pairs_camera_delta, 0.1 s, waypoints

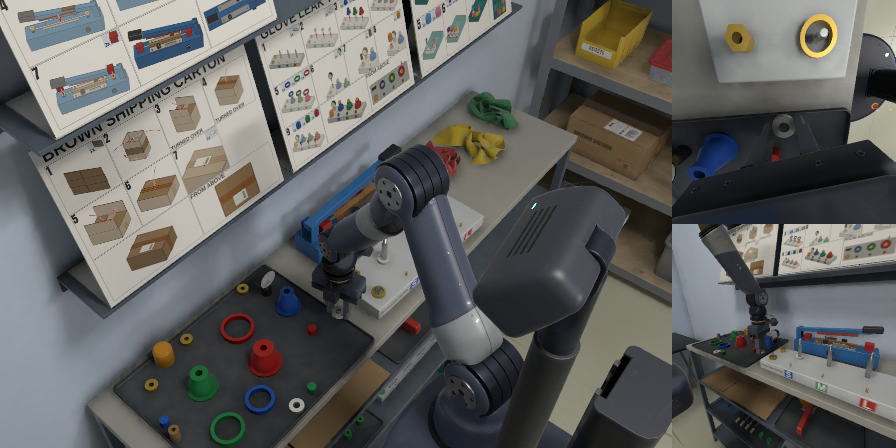R 6 194 1545, 0 71 71, 88 33 -33, 31. Base. Camera 2114, 0 -70 -71

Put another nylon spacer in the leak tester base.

position x=+34 y=-65 z=-6 rotation rx=+0.0 ry=-9.9 rz=-9.7 grip=-10 | base forward=+0 left=+0 turn_left=+0.0
